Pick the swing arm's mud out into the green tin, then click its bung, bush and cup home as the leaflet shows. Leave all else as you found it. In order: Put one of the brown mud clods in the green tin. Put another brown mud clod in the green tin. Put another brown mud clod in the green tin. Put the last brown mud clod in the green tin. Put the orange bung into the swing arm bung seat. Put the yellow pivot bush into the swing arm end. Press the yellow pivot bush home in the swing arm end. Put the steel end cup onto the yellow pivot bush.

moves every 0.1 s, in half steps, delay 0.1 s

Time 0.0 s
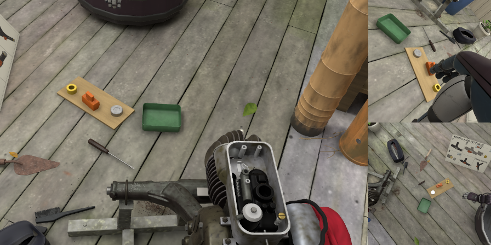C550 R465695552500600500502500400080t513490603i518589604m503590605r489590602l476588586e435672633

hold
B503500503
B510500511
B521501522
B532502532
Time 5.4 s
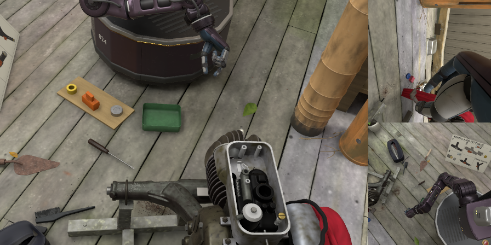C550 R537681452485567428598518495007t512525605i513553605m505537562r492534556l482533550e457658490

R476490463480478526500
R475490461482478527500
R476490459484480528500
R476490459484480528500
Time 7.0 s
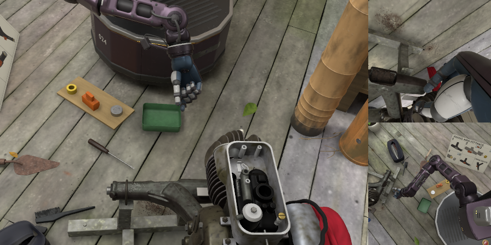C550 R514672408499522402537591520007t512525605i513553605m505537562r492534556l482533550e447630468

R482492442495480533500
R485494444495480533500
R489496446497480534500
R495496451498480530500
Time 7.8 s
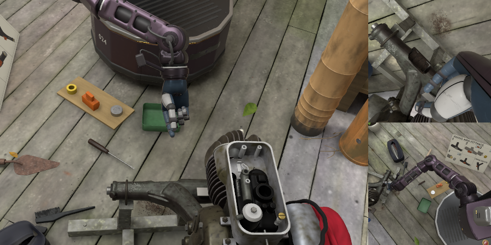C550 R512671391515521403498598521007t512525605i513553605m505537562r492534556l482533550e454626462

hold
hold
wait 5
R501502503
R502512501e500514500
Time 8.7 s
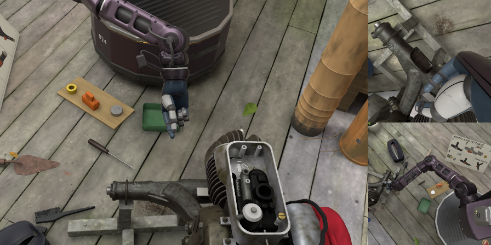C550 R512671391515521403497598520007t512525605i513553605m505537562r492534556l482533550e454626462

R502526501e500528500
R500540500e500540500
R499548502e502546501
R500548500e502546501
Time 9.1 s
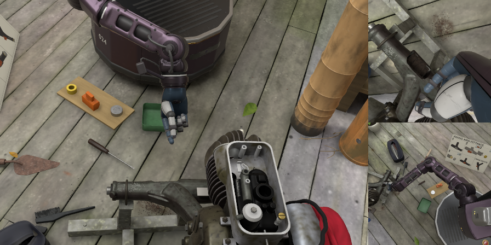C550 R512681391515521403497598521007t512525605i513553605m505537562r492534556l482533550e454633462

R500546500e502544501
R500540500e500540500
R499536502e500540500
R500538500e500540500
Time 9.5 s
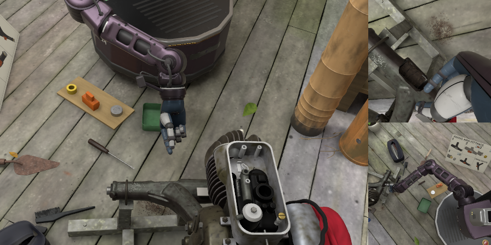C550 R512689391515521403497598520007t512525605i513553605m505537562r492534556l482533550e455642462

R500538500e500540500
R500536500e500540500
R499536502e500540500
R499538502e500538500
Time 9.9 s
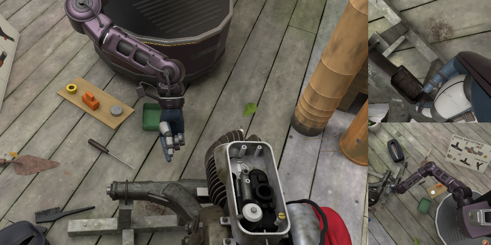C550 R512697391515521403497598521007t512525605i513553605m505537562r492534556l482533550e455651462

R500536500e501536498
R500532500e499536497
R500522500e496532498
hold
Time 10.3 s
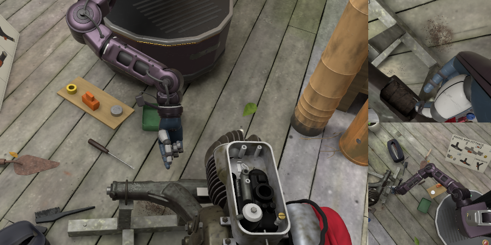C550 R512704390515521403497598520007t512525605i513553605m505537562r492534556l482533550e454658462

hold
hold
hold
hold
R493502488
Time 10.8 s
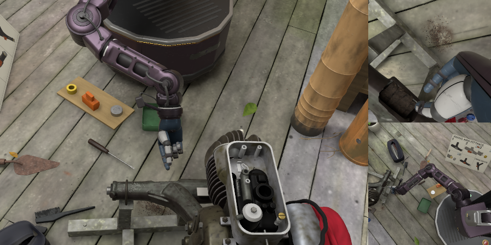C550 R512704390515521403497598520007t512525605i513553605m505537562r492534556l482533550e454659462

R485504472
R480504468
R483504471
R489502477
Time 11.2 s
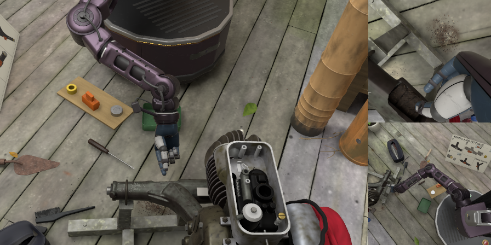C550 R509705385515521403497598521007t512525605i513553605m505537562r492534556l482533550e455658462

R497500483
R502498487
R501498489
R501494494
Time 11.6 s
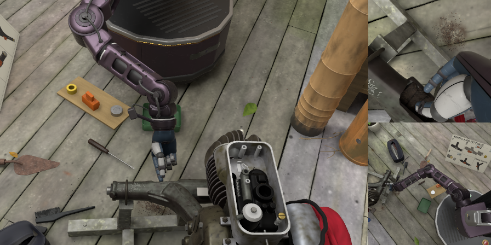C550 R508705381515521403497598521007t512525605i513553605m505537562r492534556l482533550e457658461

R501490498
R500488500
R500486500
R499484502i500497500
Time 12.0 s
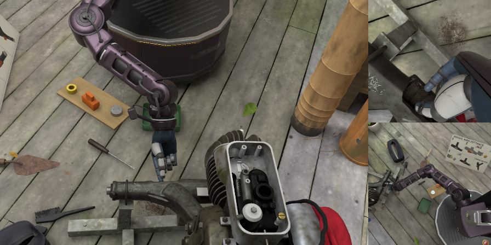C550 R508704381515521403497598521009t512525605i513556606m505537562r492534556l482533550e456658461

R499486502
R501486503
R500488504i500495499
R500496509
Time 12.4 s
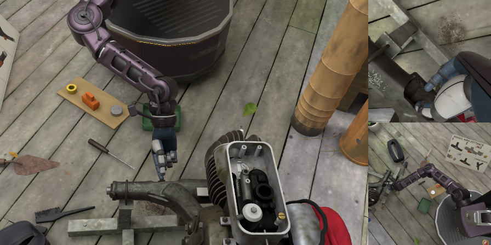C550 R508701382515521403497598521008t512525605i512555606m505536562r492534556l482533550e455657461

R499506511i500496499
R499518515i500499500
R499524515i500501500
R501526503502500501500
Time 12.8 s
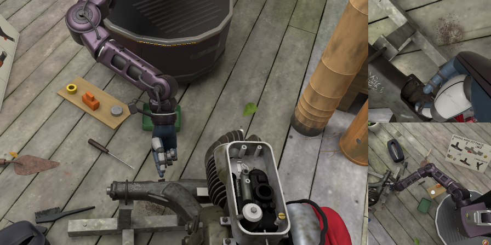C550 R508705385515521403497598520007t512525605i513552605m505536562r492534556l482533550e454658462

R501522489504500500500
R501512489i500501500
hold
hold
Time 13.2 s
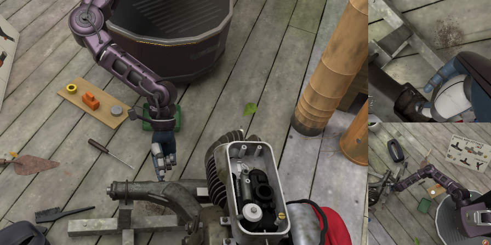C550 R508708383515523404497597523007t512525605i513553605m505537562r492534556l482533550e456659461

R501498494
R501496489
R502490492
R501484498
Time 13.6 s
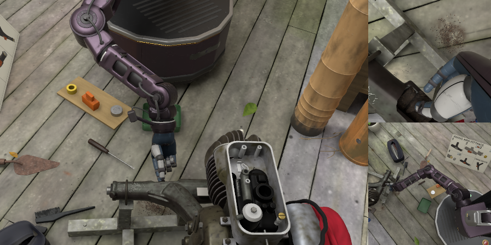C550 R508707382515523404497597522007t512525605i513553605m505537562r492534556l482533550e457659461

R500482500
R500484500
R501488498
R502492496
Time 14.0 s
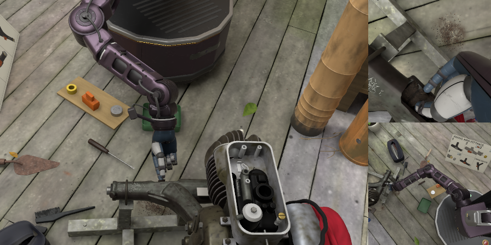C550 R508704382515523404497597523007t512525605i513553605m505537562r492534556l482533550e456657461

R501496494
R501498494
R501500494
R500500496
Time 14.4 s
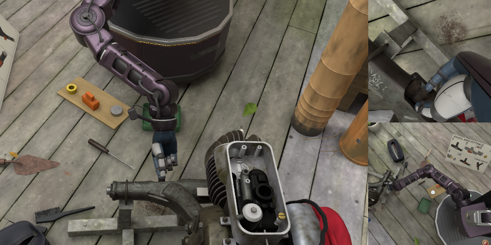C550 R508704380515523404497597522007t512525605i513553605m505537562r492534556l482533550e457657460

R499500497
hold
hold
R502502501t500506500i500496500
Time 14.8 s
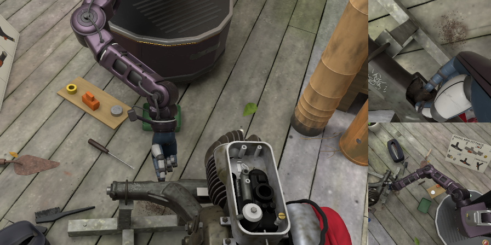C550 R508704380515523404497597522007t512525605i513553605m505537562r492534556l482533550e458658460

hold
R499504502i500496500
R499502502t500505500i500495500
Rt500503499i500497499
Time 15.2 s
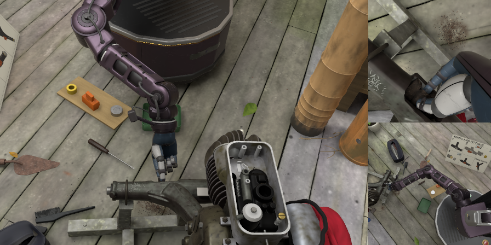C550 R508705380515523404497597522001t512530605i513549606m505536562r492534556l482533550e458658460

Rt501508497i501494497m500500499r500500498l500500499
R500500500t502512495i502490495m500500497l500500498
R499500502t502512495i502489496r500500497l501500498
R499498511m500500497l501500498
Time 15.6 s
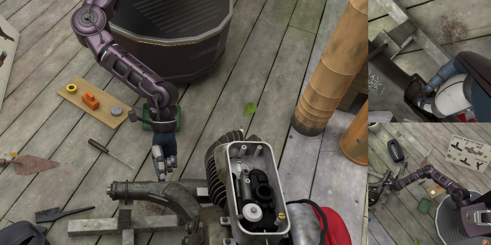C550 R509705380516523404497597522000t512531604i514549605m505537560r492534554l482533548e458658460

R499496520m500500497r500500498l501500498
R498494530r500500498
R498494537t500504499i500496498m500500497r500500498l500500498
R498496535r500500498l500500498
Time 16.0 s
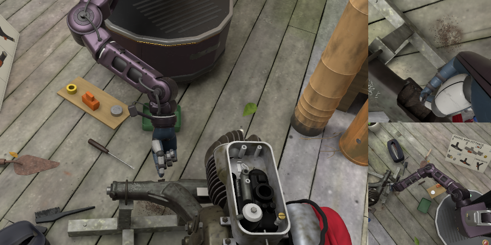C550 R508704387515523404497597522000t513537602i514544603m505537556r492534551l482533546e454657462

R499498529t501504499i501496498m500500498r500500498
R500498518t500499502i500501502m500500507r500500505l500500505
R501498507m500500507
Rt500500501i500499501l500500504
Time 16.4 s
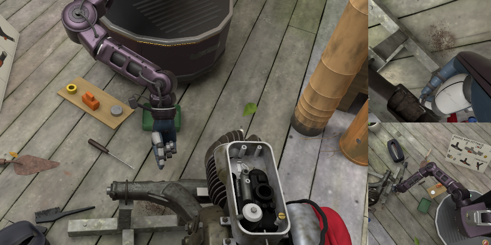C550 R508704390515523404497597522000t513535604i514546606m505537562r492533555l482533550e451657462

Ri500496500
Ri500497499
Rt500499500i500500499
Rt500494500i499505499
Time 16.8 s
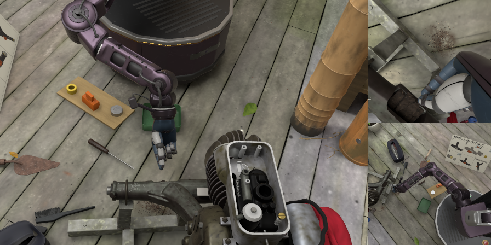C550 R508704390515523404497597522000t512534605i514543606m505537562r492533556l482533550e451657462

Rt500492500i499510500
Rt500492500
Rt500495500
hold
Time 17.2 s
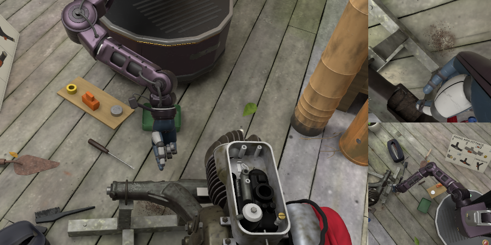C550 R508704390515523404497597522006t512526605i513553605m505537562r492533556l482533550e452657462

hold
R501500498
R499506488497500501500
R500512478496500500500
R500510482
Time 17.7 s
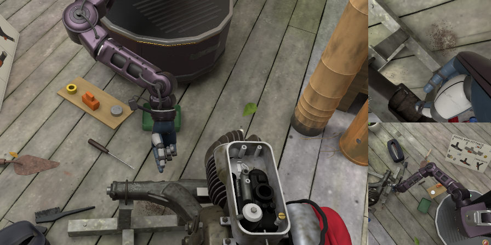C550 R508706387515521404497598521007t512525604i513553605m505537562r492533556l482533550e453658462

hold
hold
hold
R500504496502500501500
R502510492
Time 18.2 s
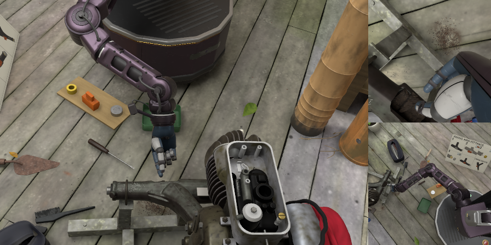C550 R508707386515522404496598521007t512525604i513553605m505537562r492533556l482533550e454658462

R502508487503500499500
R501502485
R502496483
R501494485
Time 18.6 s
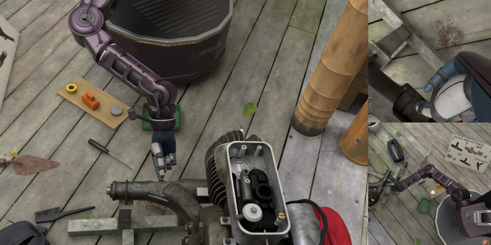C550 R508708383515523404497597522007t512525604i513553605m505537562r492533556l482533550e456659461

R500490491
R501486498
R500482500
R500484500
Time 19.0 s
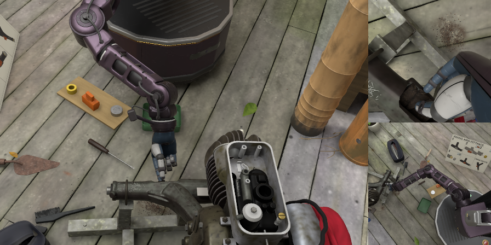C550 R508705382515523404497597522007t512525604i513553605m505537562r492533556l482533550e456658461

R501488498
R500492496
R500494496
R501498494
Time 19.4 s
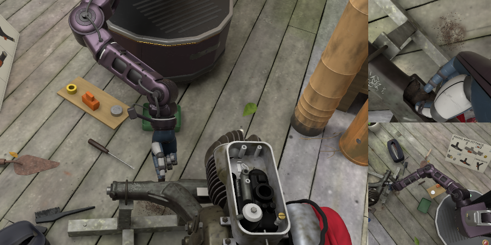C550 R508704381515523404497597522007t512525604i513553606m505537562r492533556l482533550e457657460

R501500494
R501502494
hold
hold
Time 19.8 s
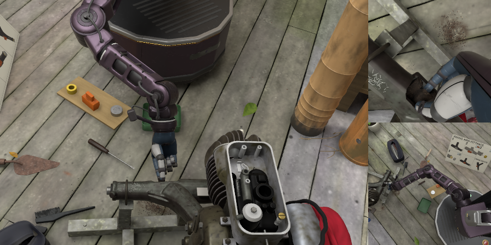C550 R508704380515523404497597522007t512525604i513553605m505537562r492533556l482533550e458658460

hold
R499500502t500505500i500495500
R499502502
R499504502t500505500i500494500
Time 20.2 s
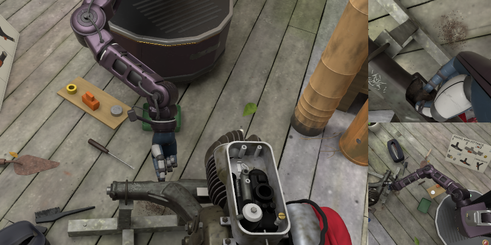C550 R508704380515523404497597522002t512528604i513550606m505537562r492533556l482533550e458658460

Rt500505500i501494500
Rt501503499i501496499
R502500501t501507497i501492496m500500498r500501498l500500499
Rt501511495i502488494m500500497r500500497l500500498
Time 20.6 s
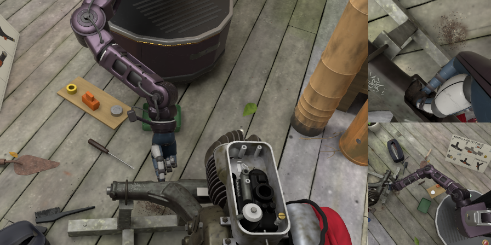C550 R508705380515523404497597522000t513530605i513548606m505537562r492534555l482533550e458658460

Rt501512496l501500498
R500496509i502490496m500500497r500500498l501500498
R499496520r500500498l501500498
R497496532m500500497r500500498l500500498
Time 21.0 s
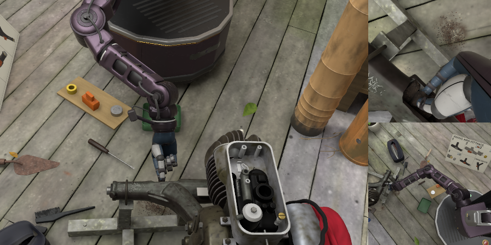C550 R508705382515523404497597522000t512530604i514547605m505537558r492534552l483533547e456658461

R498494537r500500498l500500498
R498496537
R498496530t502511496m500500498r500500498l500500498
hold
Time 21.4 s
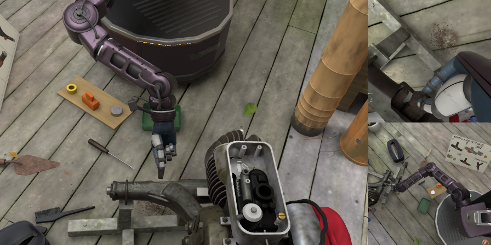C550 R508704389515522404497597522000t512530604i514547605m505537556r492534550l482533545e452657462

R500498504
Rm500500498r499501498l500501499
hold
R500500504
R498506521506504501500
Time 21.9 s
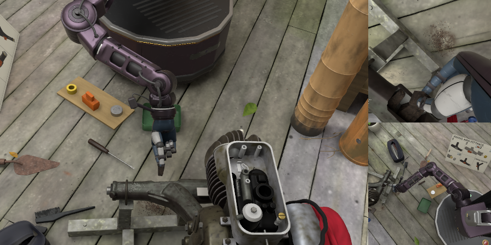C550 R508704390515523404497597522000t513531604i514547605m506537554r491534548l482534544e451657463

R496514545513506500500
R493524568521510499500
R492532588527512500500
R492536597529512501500
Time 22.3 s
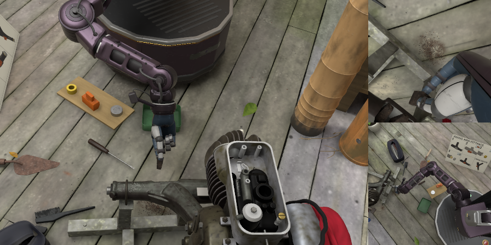C550 R507709401511533406499594533000t513531604i514547605m506537553r491534548l482534544e448657464

R492536598530512499500t502511496m500501499r500501499l500501499
R492536598531512500500
R492536598531512500500
R492538598531514500500
